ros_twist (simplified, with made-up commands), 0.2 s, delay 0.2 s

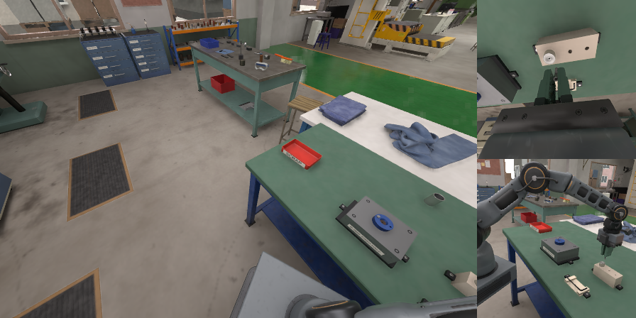R 395 -448 132, 0 1 -100, -46 -89 -1, 8. Base. Camera 10 204 684, 60 32 -73, 47 -88 0

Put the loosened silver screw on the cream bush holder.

twist: {linear: {x: -0.044, y: -0.092, z: -0.058}, angular: {x: 0.00, y: 0.00, z: 0.00}}
gripper: {position: 0.000}
cmd_vel: {linear: {x: 0.000, y: 0.000}, angular: {z: 0.00}}
